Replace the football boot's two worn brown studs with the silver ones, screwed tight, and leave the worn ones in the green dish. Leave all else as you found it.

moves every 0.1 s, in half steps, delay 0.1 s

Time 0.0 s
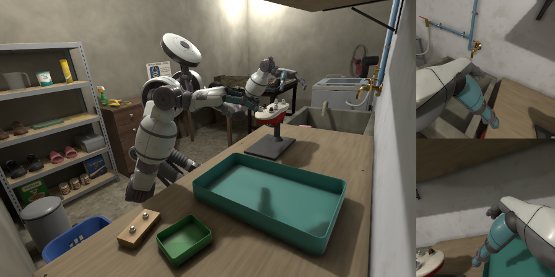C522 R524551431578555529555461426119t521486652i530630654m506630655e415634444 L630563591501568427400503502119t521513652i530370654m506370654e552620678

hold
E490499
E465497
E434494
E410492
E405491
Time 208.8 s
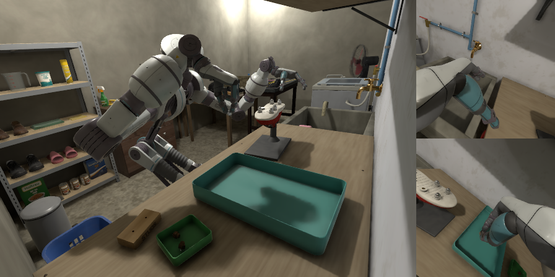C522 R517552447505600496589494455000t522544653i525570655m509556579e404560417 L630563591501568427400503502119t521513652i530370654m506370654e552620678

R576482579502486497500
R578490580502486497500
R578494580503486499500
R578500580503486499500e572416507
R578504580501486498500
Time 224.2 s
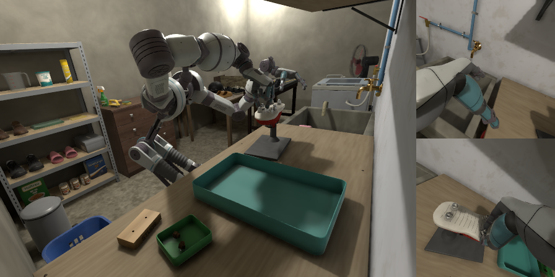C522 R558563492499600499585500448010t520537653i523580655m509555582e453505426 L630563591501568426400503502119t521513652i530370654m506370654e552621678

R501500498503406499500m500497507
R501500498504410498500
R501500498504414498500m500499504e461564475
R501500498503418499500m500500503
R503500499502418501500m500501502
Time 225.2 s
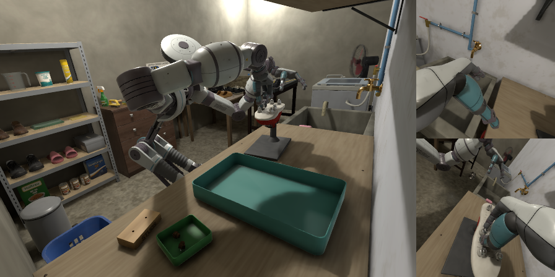C522 R559563492500600499561500579010t521537653i523580655m509553592e446524418 L630563591501568427400503502119t521513652i530370654m506370654e552621678

R502500504501454503500t501504500i501496500
R501500503501480503500
Rt500503500i500496500
Rt500503500i500497500
Rt500499500i500501500
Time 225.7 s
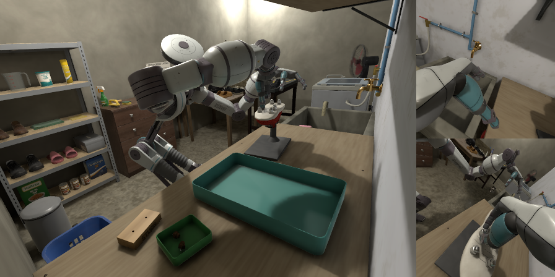C522 R559563493500600500535500594005t521540653i524576655m509554593e454524419 L630563591501568427400503502119t521513652i530370654m506370654e552621678

Rt501502499i501497499m500500499
Rt501506498i501494498m500500496
Ri501493498
R498500499500512500500t501506499m500500496
R498500499500534500500m500500496
R498498499500556500500m500500496
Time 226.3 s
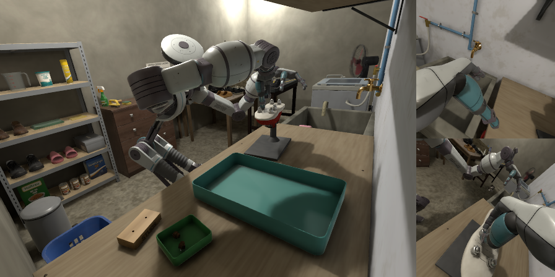C522 R559563493499600500545500589003t521541653i524574654m509554587e452524419 L630563591501568426400503502119t521513652i530370654m506370654e552621678

R498498499500572500500t501506499m500500496e451502492
R498498499501580498500m500500496
R498500499501582498500
R499498502501582498500i501493498m500500496
R499498502501582498500e487476506
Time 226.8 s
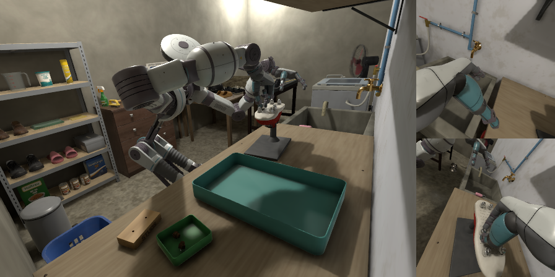C522 R559563492499600500588501547003t521542653i524575654m509554582e443523418 L630563591501568426400503502119t521513652i530370654m506370654e552620678

R499500502499584497500
R499500502498586499500t502507498m500502498
R499500502498586499500e535446523
R501500503498590499500
R501500503500596500500
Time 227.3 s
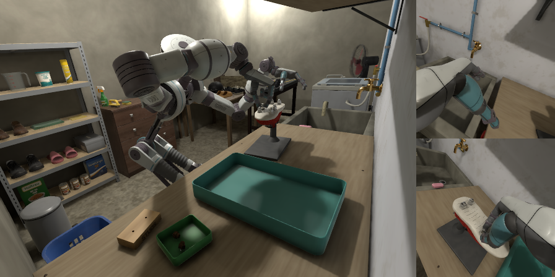C522 R558563492500600501597501474003t521541653i524574654m509556578e444514421 L630563591501568427400503502119t521513652i530370654m506370654e552620678

R501500503499602502500e581404559
R501500503497606501500
R502502504497610501500e603412581
R502502504499614502500
R502502504498616503500e602440583
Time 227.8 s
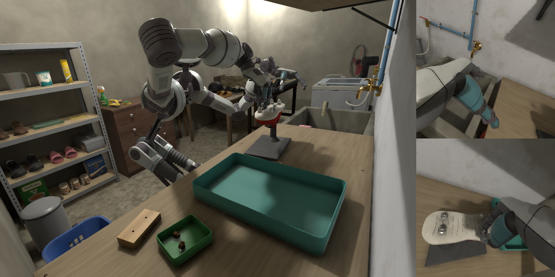C522 R558563492501600502537501407003t520541653i524574654m509556578e464493436 L630563591501568427400503502119t521513652i530370654m506370654e552620678

R501502503498616503500t502506499i500495499
R503502502498588503500t501503499i500498499
R502502501498548503500t500499500i501500500
R500502500498504503500i501500500e510502503
R500500500499468502500t501498500e487512483
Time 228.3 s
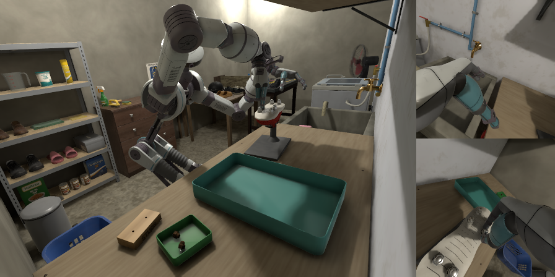C522 R558563493501600500467500406005t520541653i524575654m509556578e481482451 L630563591501568427400503502119t521513652i530370654m506370654e552621678

R501500498500432500500i500501500
R501500498500404500500t500498500i499502499
R498498499500388500500e414550424
R497498498500384500500
R499498497499386497500
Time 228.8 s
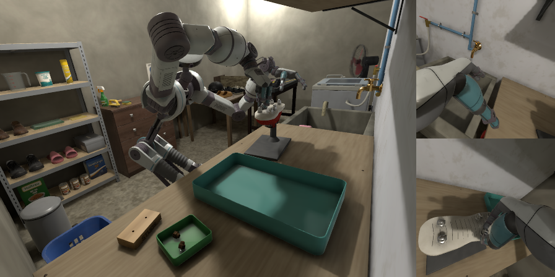C522 R558563493499600500548501412008t520539653i524578654m509556578e465492436 L630563591501568426400503502119t521513652i530370654m506370654e552621678

R499500497501390498500t500499500m500500501e402596422
R501500498501396498500i500500501m500499505
R501500498501402498500t501498500i500501501m500499507
R501498498502408497500i500501501m500498509
R501500498504412498500m500500505e450576466
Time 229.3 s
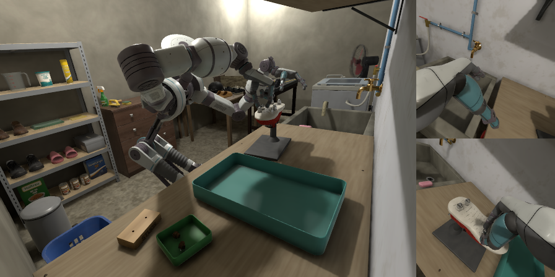C522 R559563492499600498597500476009t521537653i524578655m509555584e448509423 L630563591501568426400503502119t521513652i530370654m506370654e552621678

R501500498503414499500i500501500m499501504
R503500499503416499500m500500503
R503500499502418501500t500500501m500500503
R503500499502418501500i499500500e517526494
R502500501502418501500m500500502
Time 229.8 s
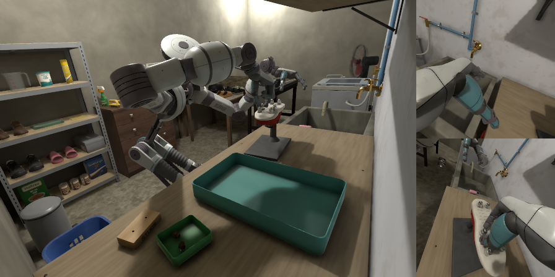C522 R559563492500600499587501549011t521536653i524580655m509555590e442522418 L630563591501568427400503502119t521513652i530370654m506370654e552621678

R503502502503414502500m500500502
R503500502502414501500t500502500
R503500502502434501500t500506499i500496500
R501500503501464503500
R499500502501486503500t501505500i501495500
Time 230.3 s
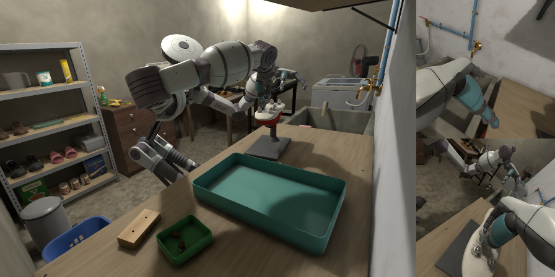C522 R559563493501600500537500593005t521540653i523577655m509555592e453524419 L630563591501568427400503502119t521513652i530370654m506370654e552621678

Rt501500500i500499500
Rt501503499i501497499m500500499
Rm500499496
Rt501505499i501495499
Rm500500496
Rt501505499m500500496
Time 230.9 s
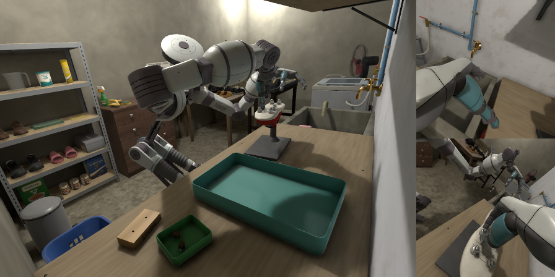C522 R559563493500600500535500593004t521541653i524575655m509554589e454524419 L630563591501568427400503502119t521513652i530370654m506370654e552621678

R500500500500518500500m500500496
R500500500500542500500m500500496e467506492
R498498499500562500500t501506499m500500497
R498498499501574498500i500495498m500501497
R497498501501580498500t501507498i500494498m500501497
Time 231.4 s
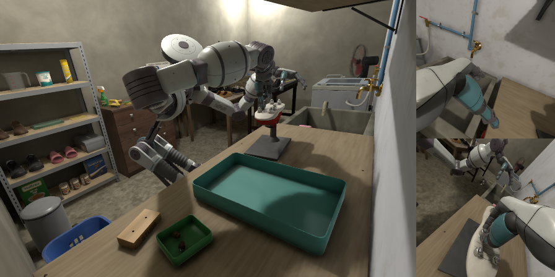C522 R559563493499600500558501581003t521541653i524575655m509554584e449524418 L630563591501568426400503502119t521513652i530370654m506370654e552620678

R497498501501582498500i501493498m500501497e463492499
R499498502501582498500t502508498
R499498502499582497500m500500498
R499498502498584499500e509462512
R499498502498586499500
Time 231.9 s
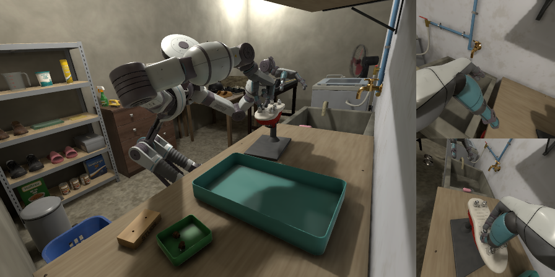C522 R559564492499600501597501523003t520541653i524575655m509556580e441520419 L630563590501568427400503502119t521513652i530370654m506370654e552621678

R501498503500588500500
R501500503498592499500
R501500503498596499500e570412550
R500500504497602501500
R502500504499608502500e600408575
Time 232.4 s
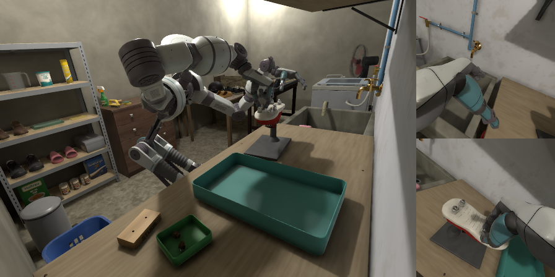C522 R558564492500600502584500446003t520542653i524575655m509555579e451504426 L630563590501568427400503502119t521513652i530370654m506370654e552621678

R502500504498612503500
R502502504498614503500
R502502504498616503500e598444583
R502502501498610503500t503506499i501495499
R502502501498578503500t501502500i500498500
